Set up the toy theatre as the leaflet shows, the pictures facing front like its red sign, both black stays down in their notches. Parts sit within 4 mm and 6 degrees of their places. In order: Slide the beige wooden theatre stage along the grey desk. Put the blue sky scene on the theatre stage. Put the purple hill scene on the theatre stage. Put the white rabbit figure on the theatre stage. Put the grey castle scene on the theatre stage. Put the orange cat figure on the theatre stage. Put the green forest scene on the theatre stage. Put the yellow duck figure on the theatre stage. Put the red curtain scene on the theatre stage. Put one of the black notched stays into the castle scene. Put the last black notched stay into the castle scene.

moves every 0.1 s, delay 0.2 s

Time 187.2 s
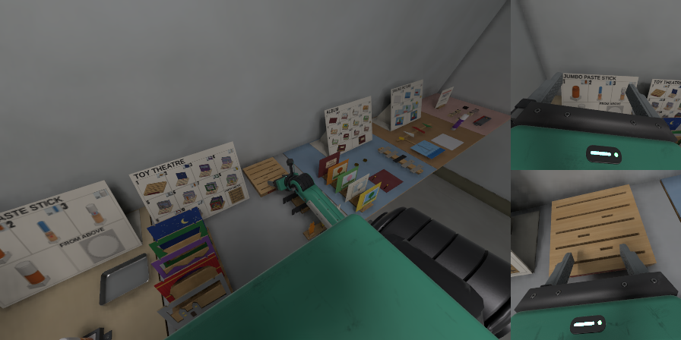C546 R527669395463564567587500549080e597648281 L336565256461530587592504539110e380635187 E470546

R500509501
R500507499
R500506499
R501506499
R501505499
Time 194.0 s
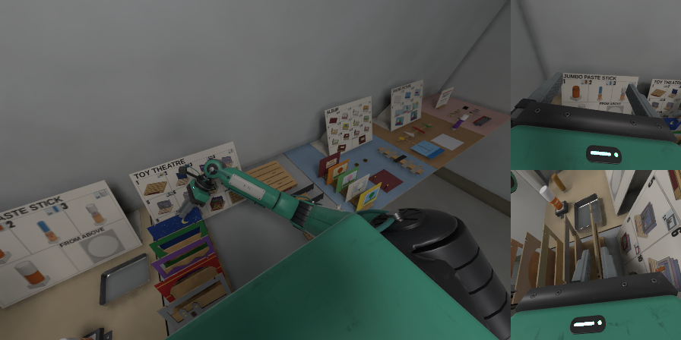C546 R430646330439560448453525584018e546639324 L336565255461530587592504539110e381635187 E470546

R500501498
hold
R501499499500501500482
hold
hold
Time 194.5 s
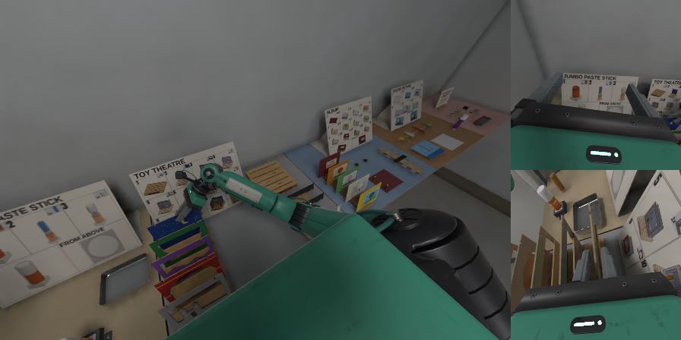C546 R428649328439560448453525584018e544640323 L336565255461530587592504539110e381635187 E470546

hold
hold
hold
R502488502
R504478504
R516474508e506494508
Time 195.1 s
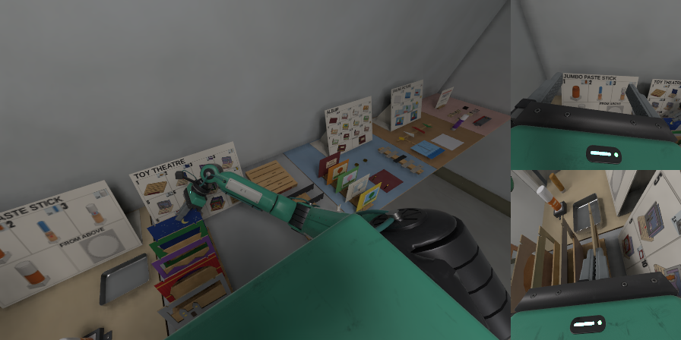C546 R427649328439560448453525585002e545640323 L336565255461530587592504539110e381635187 E470546

R530477512e518496507
R541483519e528495508
R547489524e534494508
R549494527e536493506
R550495527e536492505
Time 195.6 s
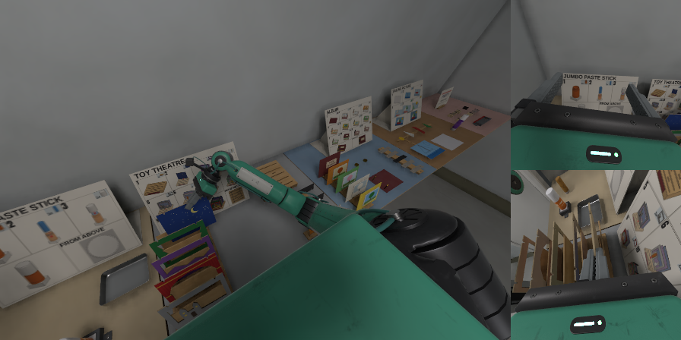C546 R440638334438560449454525585002e552638327 L336565255461530587592504539110e381635187 E470546

R550495527e535491504
R549495527e534491503
R549495527500499501500e533490502
R550496526e533489501
R550497526502500501500e533488499
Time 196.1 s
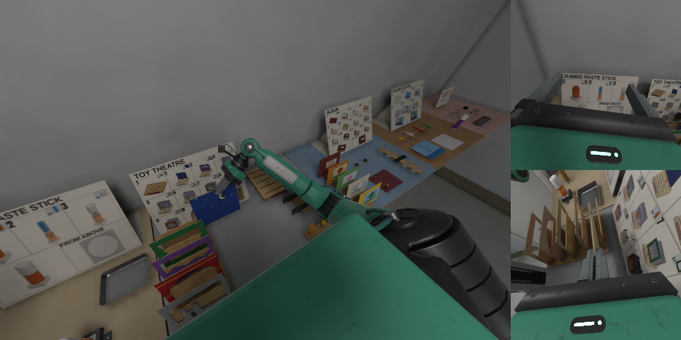C546 R465635349438560449453525585002e571634329 L336565255461530587592504539110e381635187 E470546

R550497525504500502500e533488498
R550497525505500503500e533488496 L501499499
R550498525505500503500e531488495
R550498524505500503500e530488494
R550498524506500503500e528487494
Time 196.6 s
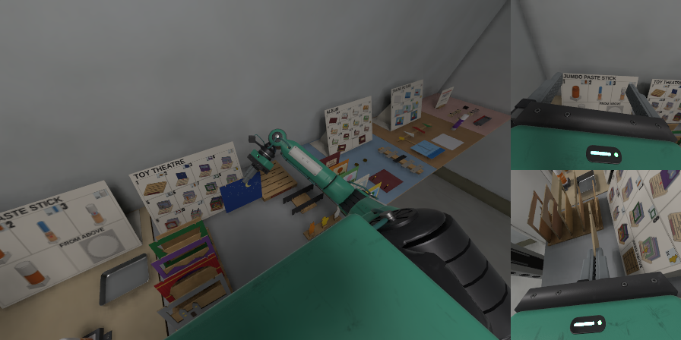C546 R488634361437560451452519586002e589628328 L336565255461530587592504539110e381636187 E470546

R550498524506500503500
R550498525506500503500
R548499527506500503500
R542499531506500503500
R529499540504500503500
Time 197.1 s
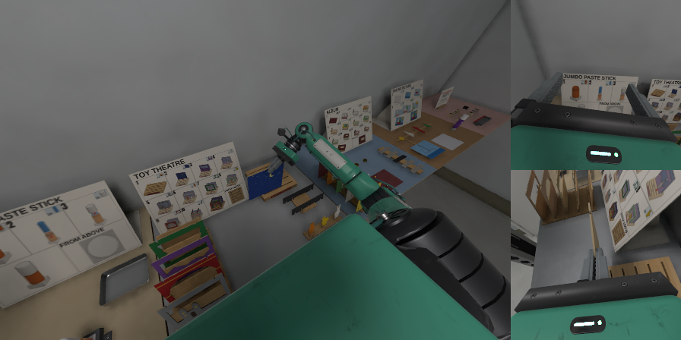C546 R514634374433561458452508587002e604621324 L336565255461530587592505539110e380636187 E470546

R514500548503500502500
R496501551
R484502551502500500500e453492538
R478502550e447488539
R477502549
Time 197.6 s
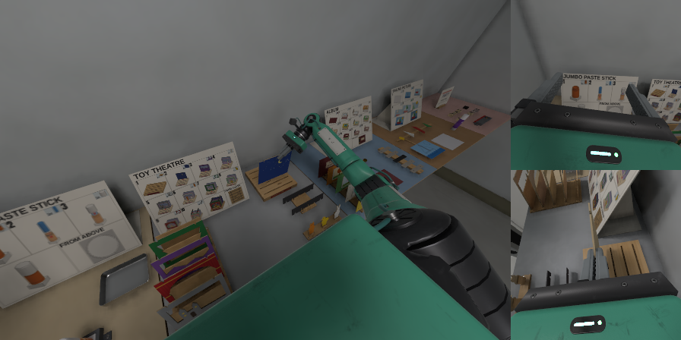C546 R525634399431561461451500587002e599615332 L336565256461530587592505539110e380636187 E470546

R479503544
R482505537
R488510523
R493513509
R498510501500500499500
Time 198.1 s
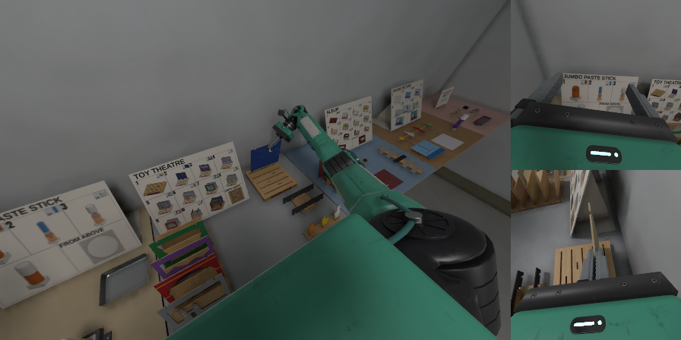C546 R516637422430560462451499587002e574605350 L336565255461530587592505539110e381636187 E470546

hold
hold
hold
hold
hold
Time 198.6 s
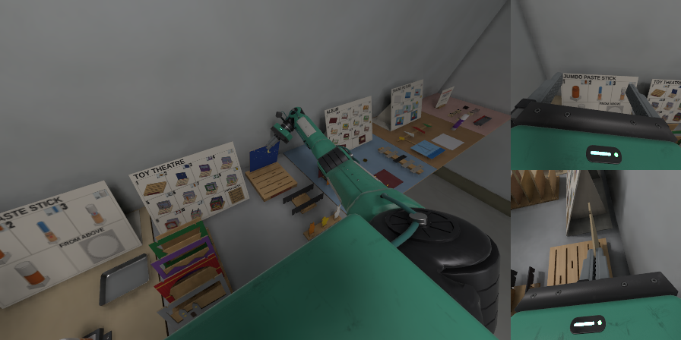C546 R515641423431561462451499587002e569603352 L336565255461530587592505539110e381636187 E470546

R499499498
R498499498
hold
hold
R501498498
hold
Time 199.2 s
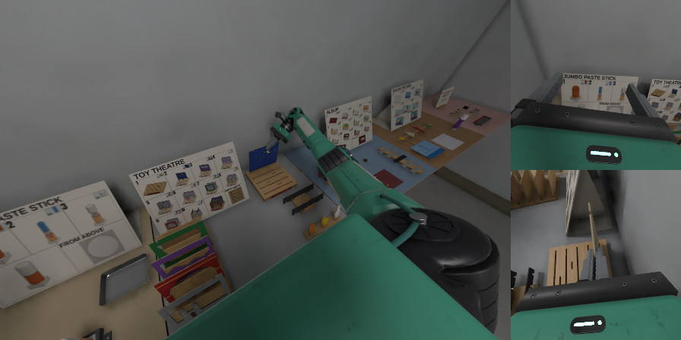C546 R514641423431561462451500587002e569603352 L336565255461530587592505539110e381636187 E470546

R501501499
R500503500
R499504500500500499500
R499504499
hold
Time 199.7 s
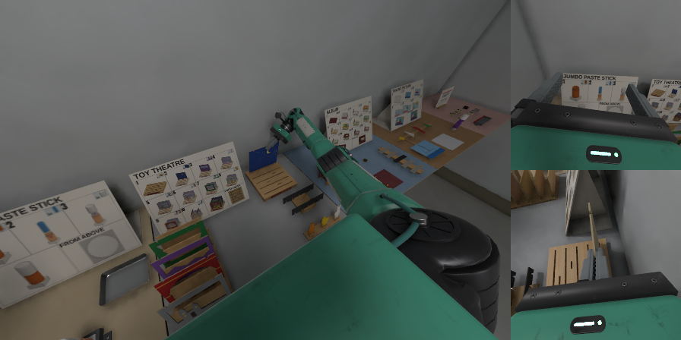C546 R514642423431561462451500587002e568603352 L336565255461530587592505539110e381636187 E470546

hold
R501498499
hold
hold
hold
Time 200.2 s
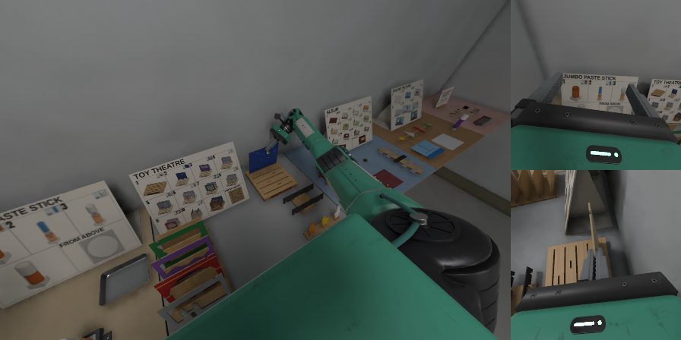C546 R514643423431562462451500587002e568603353 L336565255461530587592505539110e381636187 E470546

R500500499
R500502499
R500504499
R500504498
R500504498
R500504498
R500504499
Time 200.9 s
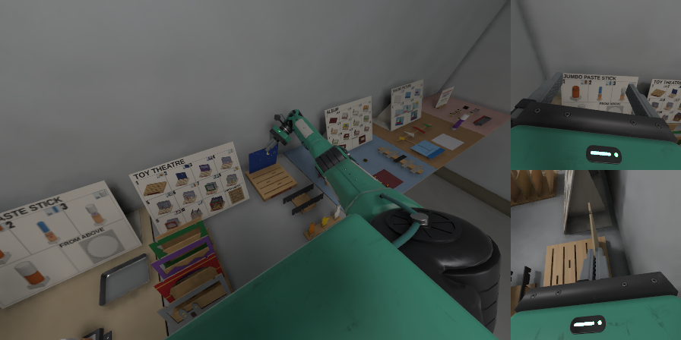C546 R514645424431562462451500587002e567602353 L336565255461530587592505539110e381636187 E470546

R500503499
R500503498
R500504498501500500500
R501504498
R501504499
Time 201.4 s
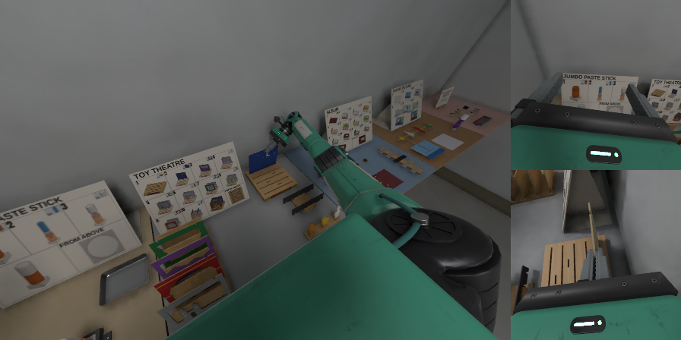C546 R514647424431562462451500587002e566602353 L336565255461530587592505539110e381636187 E470546

hold
hold
hold
R500500498500500500518
hold
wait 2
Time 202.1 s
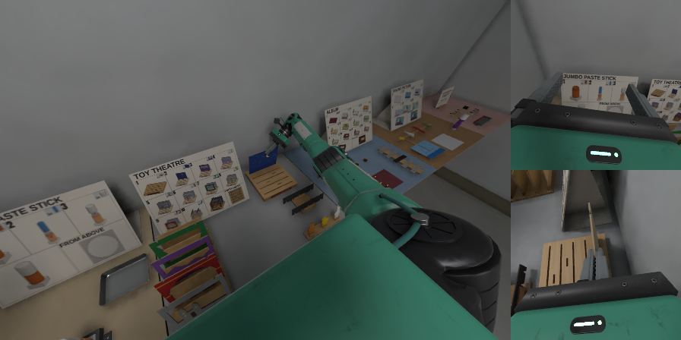C546 R514649424432562462451500587002e565603353 L336565255461530587592505539110e381636187 E470546

hold
hold
R504492500
R509483503
R515472506
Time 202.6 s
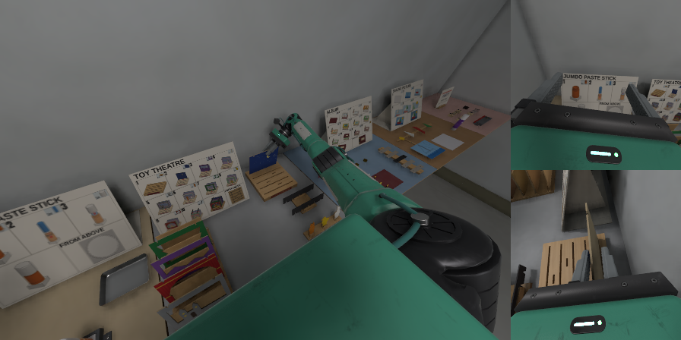C546 R514649424432562462451500587020e565603353 L336565255461530587592505539110e381636187 E470546

R520462508
R516463500
R503475482499500500500
R491488465497500499500e526532479
R483495455497500499500
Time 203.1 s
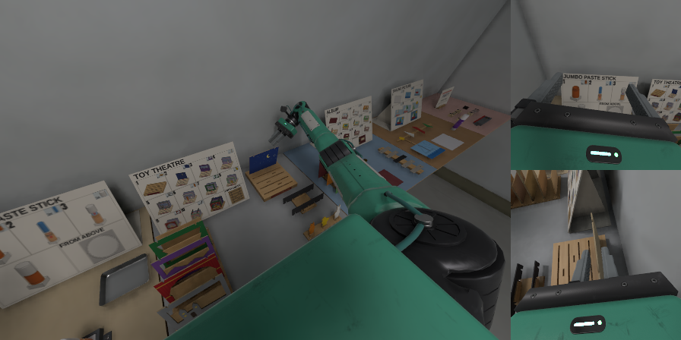C546 R521635426431562462451500587020e570597355 L336565255461530587592505539110e381636187 E470546

R478499449497500499503
R475502446496500499500
R476503446496500499500
R476503446496500499500
R475503446496500499500e509522478
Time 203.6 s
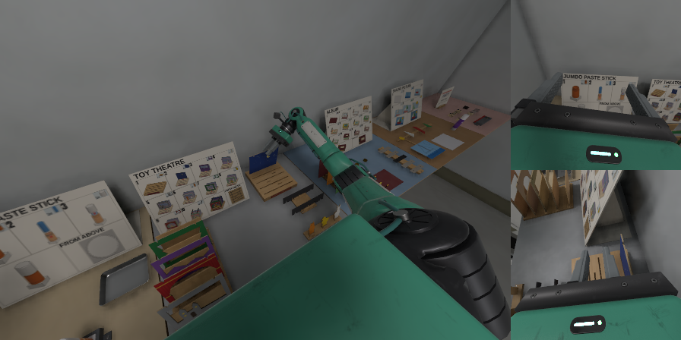C546 R511633402433562459452506587023e584613342 L336565255461530587592505539110e380635187 E470546

R475502446496499499500e505521479
R475502446496499499503
R475502446496500499500
R476503446496500499500
R476503446496500499500
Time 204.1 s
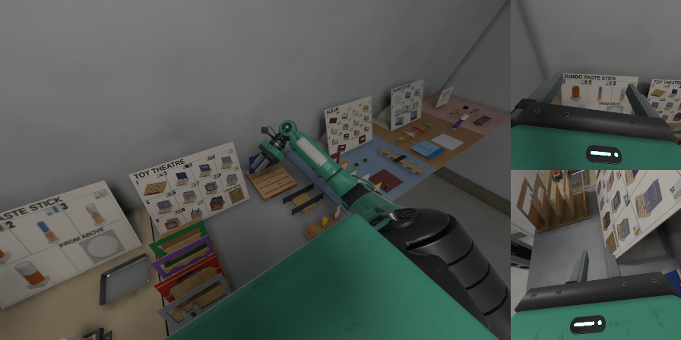C546 R498634375435562455452512587026e590624331 L336565255461530587592505539110e380635187 E470546

R476503447497500499500
R475502447497500499500e494516485
R476502447496500499503e491517485
R476502447496500498500
R476502447497500498500
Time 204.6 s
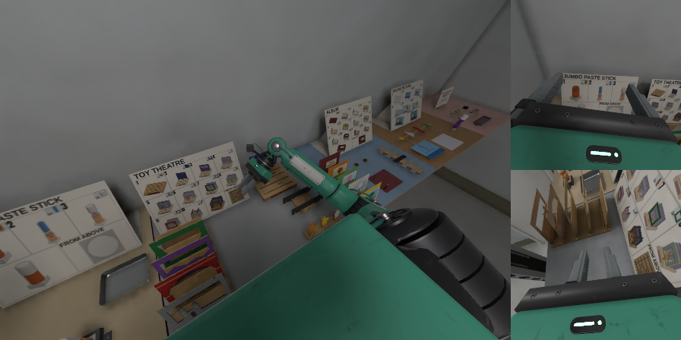C546 R485636347437561452453518586026e591631322 L336565255461530587592505539110e380636187 E470546

R473503448497500499500
R470504451497499499500
R465505455e471518490
R462505460499500500500e466518490
R460505466e464516492
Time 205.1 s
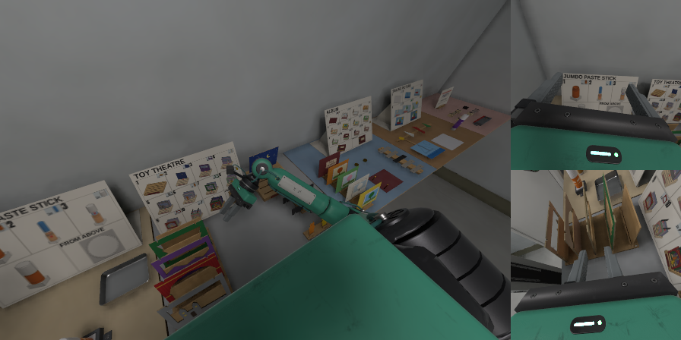C546 R472638323438560449453524585029e585639316 L336565256461530587592505539110e380635187 E470546

R463505473e465512495
R470504480500500500500e471508496
R480503486e479505497
R490501493
hold
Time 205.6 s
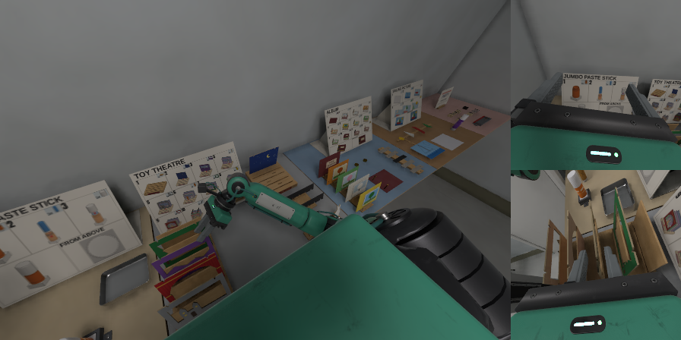C546 R453641307439559448453525584029e568646312 L336565256461530587592504539110e381635187 E470546

hold
hold
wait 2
R503500500
R504500501
hold
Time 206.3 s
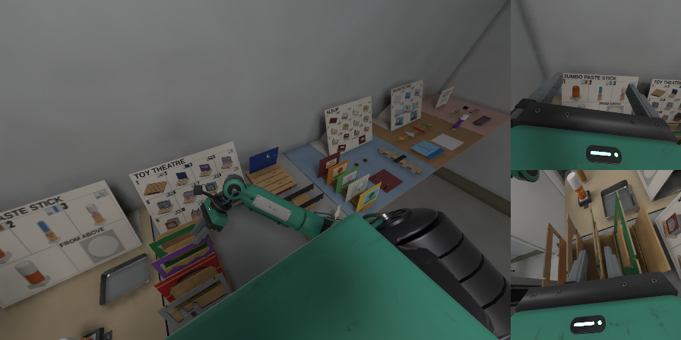C546 R450641306438559448453525585029e566647312 L336565256461530587592504539110e381635187 E470546

hold
hold
R495505494
R489510488
R487513486
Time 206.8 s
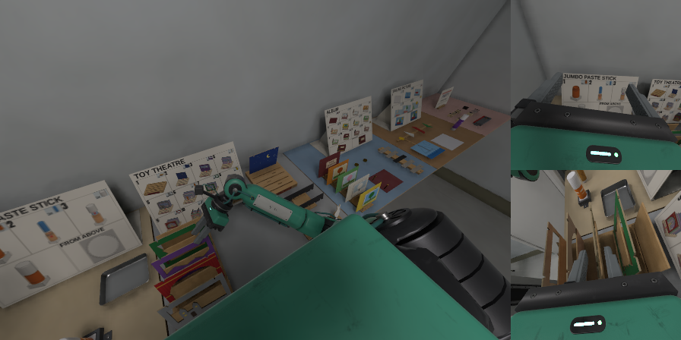C546 R451642306438559448453525585029e566646312 L336565256461530587592504539110e381635187 E470546

R488512487500500500489
R490510490
R493508493
R497504496
hold
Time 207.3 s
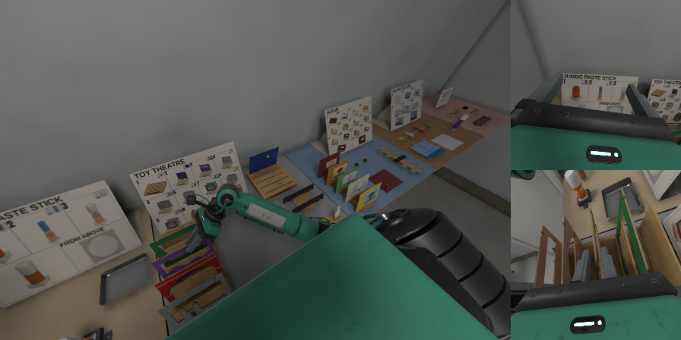C546 R445648300439559448453525584018e562649309 L336565256461530587592504539110e381635187 E470546

hold
R502499500500500500482
hold
hold
hold
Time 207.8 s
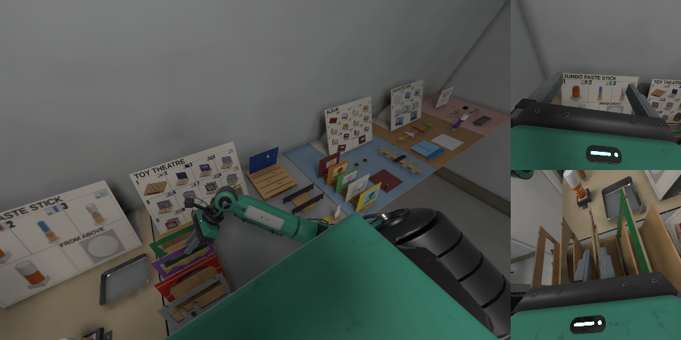C546 R443649299439559448453526584003e561649308 L336565256461530587592504539110e381635187 E470546

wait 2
R501489501
R504479503
R516474508e505495509
R530477514e519493508
R542483520e533491508
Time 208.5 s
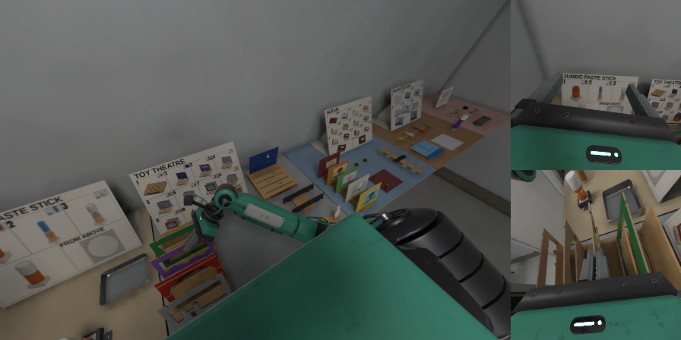C546 R444645300439559448453525585002e561648310 L336565256461530587592504539110e381635187 E470546

R548490524e541488507
R550494527e544486505
R549495527e544484503
R549495527e543483501
R549496528e542482499
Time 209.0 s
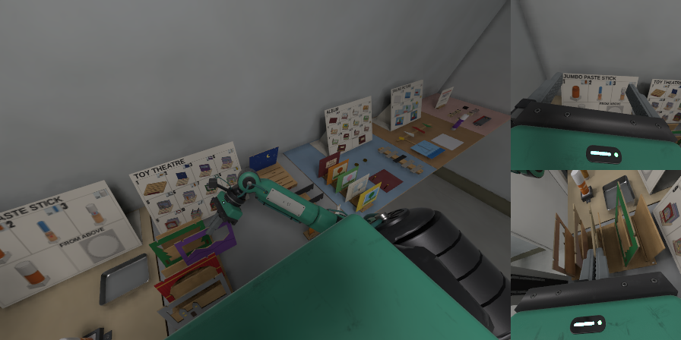C546 R464637311439560448453525585002e578643313 L336565256461530587592505539110e380635187 E470546

R549496529e539481499
R547496531501500501500
R544497536502500502500
R540497540503500502500
R536498543505500502500
